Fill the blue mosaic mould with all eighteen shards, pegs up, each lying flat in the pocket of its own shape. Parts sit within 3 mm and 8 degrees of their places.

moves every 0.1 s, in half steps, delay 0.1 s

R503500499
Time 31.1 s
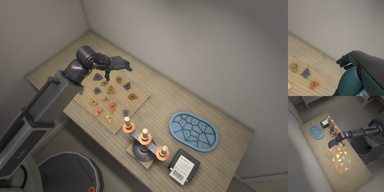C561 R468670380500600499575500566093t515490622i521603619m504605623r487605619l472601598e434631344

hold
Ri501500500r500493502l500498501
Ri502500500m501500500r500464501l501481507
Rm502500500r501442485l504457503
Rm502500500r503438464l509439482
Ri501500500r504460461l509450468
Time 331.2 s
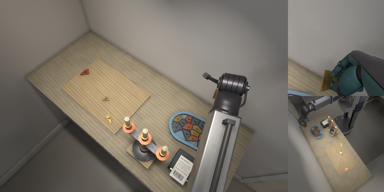C561 R587663346500600500573500568005t515535622i524554620m506557623r492530572l483531565e561619302

R530562481500536500500
R529560478500538500500
R525560477500538500500
R521560476500536500500
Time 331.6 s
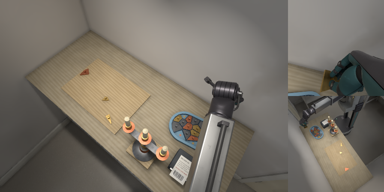C561 R593677342499600500589500545005t515535622i524554620m506557623r492530572l483531565e562630303

R521560471498536499500
R518560468498538499500
R513560469500538500500
R511560468500536500500
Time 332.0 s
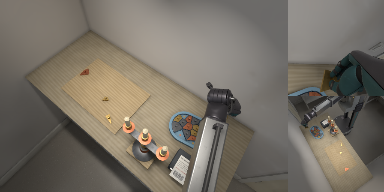C561 R597689337499600500598500522005t515535622i524554620m506557623r492530572l483531565e562642304

R508562465498536499500
R504560463498536499500
R503562463500536500500
R499560461500536500500
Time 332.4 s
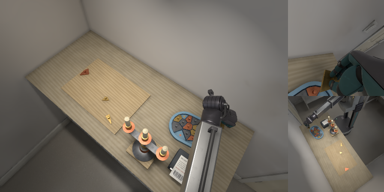C561 R599704329500600500599500490005t515535622i524554620m506557623r492530572l483531565e562654304

R497562461497536501500
R496568465497534501500
R495570471500528500500
R497558480500516500500
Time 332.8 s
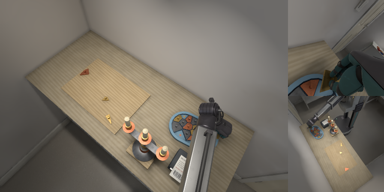C561 R598719321500600500593500463005t515535622i524554620m506557623r492530572l483531565e562667304

R499538491499506502500
R501518498499502502500
R503508499
hold
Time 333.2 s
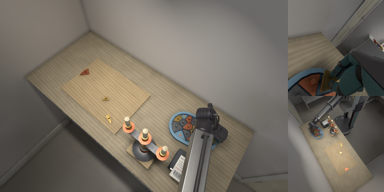C561 R597728318500600500590500456005t515535622i524554620m506557623r492530572l483531565e562675303

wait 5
R503500499
hold
hold
hold
R501504496
R499508496
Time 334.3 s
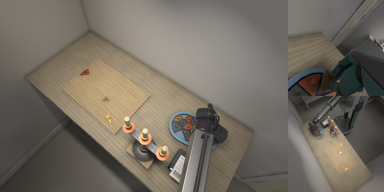C561 R597728318500600500590500456005t515535622i524554620m506557623r492530572l483531565e562675303

R498508495
R497508497
R499510497
R503510499
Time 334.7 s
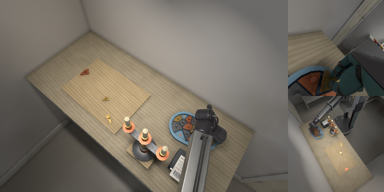C561 R597730317500600500590500456005t515535622i524554620m506557623r492530572l483531565e562677303

R503510499
R503510499
R502510501
R502512501
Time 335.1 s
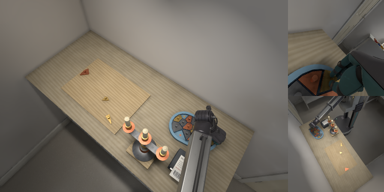C561 R597733317500600500590500456005t515535622i524554620m506557623r492530572l483531565e562679303

R501512498
R501506498
hold
R503500499
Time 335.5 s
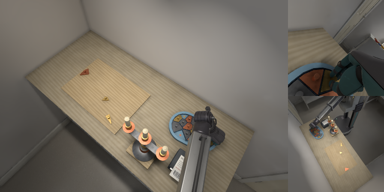C561 R597735317500600500590500456005t515535622i524554620m506557623r492530572l483531565e562681303

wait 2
Rt500502499i499500500m500499499
Rt500499500i500501500m500501500r500500499l500500499
Rr500500499l500500499
Rt500499500i501501500m500501500r500500501l500500501
Rt500499500i501502500m500502500r500500501l500500501
Rt500498500i500503500m500503500
Rt500497500i500503500m500504500
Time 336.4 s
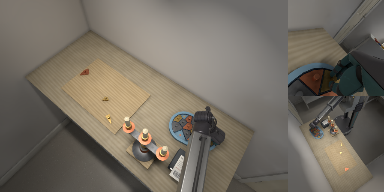C561 R597735317500600500590500456009t515533622i524555620m506559623r492530572l482531565e562681303

Rt500497500i500504501m500504500r500500501l500500502
Ri500506502m500504500r499501503l500501502
Ri500506502l500501502
R502490501r499501503l500501502
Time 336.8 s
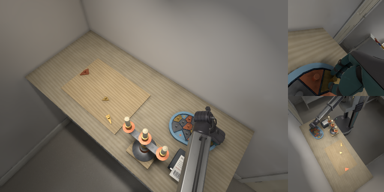C561 R597735317500600500590500456017t514530622i524561622m506564623r492530574l482532566e562681303

R502476501r500501503l500501502
R500452500i500501500
R498426499l500500502
R494408500t501500500l501500503
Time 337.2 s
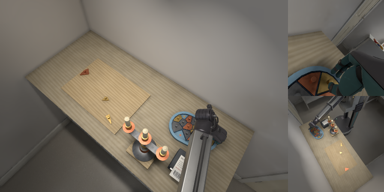C561 R597729317500600500590500456019t514530622i524564623m506565623r491531577l482533568e562676303

R489402500
R487400500498502499500
R484400498i500501500
R482402496
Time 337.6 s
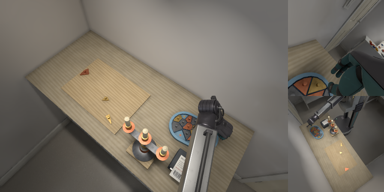C561 R594705317500600500589500455020t515530622i524564623m506565623r492532579l482532571e559658303

R482402491
R481402487
R480402484500502500500
R478404484
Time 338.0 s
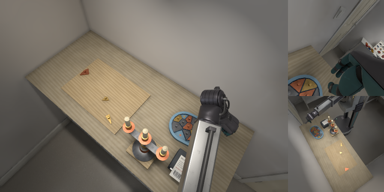C561 R590686316500600500589500455020t515530622i524565623m506565623r492532579l482532571e555639301

R477404481
R471416479499502502500
R460430480
R459452485
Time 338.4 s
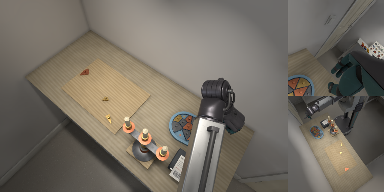C561 R582663311500600500589500454020t515530622i524565623m506565623r492532579l482532571e550621298

R467478492500502500500
R482494496
hold
R501500498
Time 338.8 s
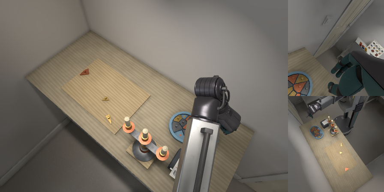C561 R576659310500600500588500453020t515530622i524565623m506565623r492532579l482532571e544615296

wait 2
B500501500
B498504500
B497509500
B496514500
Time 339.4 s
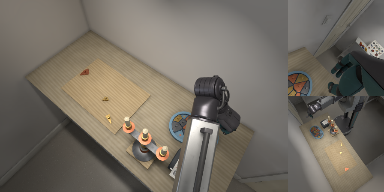C561 R575659310500600500588500453020t515530622i524565623m506565623r492532579l482532571e543615296

R501500503 B494518500
B492521500
B491525500
B490529500
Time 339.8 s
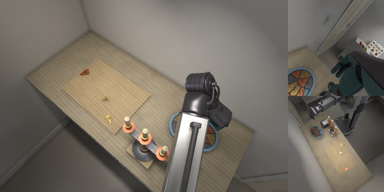C561 R569659313500600500588500453020t515530622i524565623m506565623r492532579l482532571e536615300

B489533501
B487537501
B486539500
B485542500
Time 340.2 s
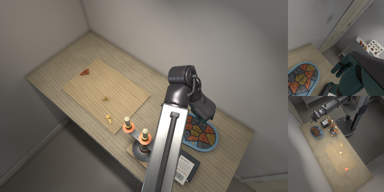C561 R557659320500600500588500453020t515530622i524565623m506565623r492532579l482532571e522615308

B485544500
B484546500
B483549500
B483551500
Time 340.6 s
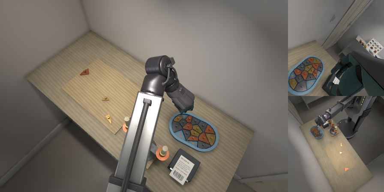C561 R539659330500600500588500453020t515530622i524565623m506565623r492532579l482532571e504615318

B482551501
B482552501
B482552500
B482553500
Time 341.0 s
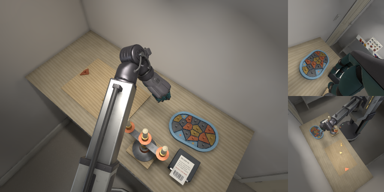C561 R515659343500600500588500453020t515530622i524565623m506565623r492532579l482532571e483615329

B482552500
B482552500
B482551501
B483550501
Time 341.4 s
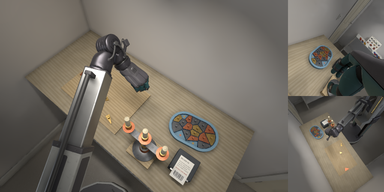C561 R494659355500600500588500453020t515530622i524565623m506565623r492532579l482532571e461615341

B483548500
B484546500
B485544500
B486542500
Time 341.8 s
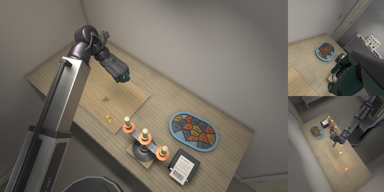C561 R473659366500600500588500453020t515530622i524565623m506565623r492532579l482532571e441615352

B487538500
B488535501
B489532501
B490528500
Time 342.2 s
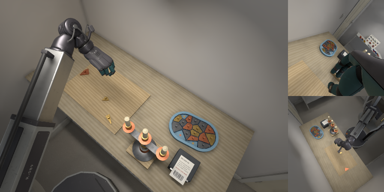C561 R457659375500600500588500453020t515530622i524565623m506565623r492532579l482532571e425615361

B491524500
B493521500
B495517500
B496512500
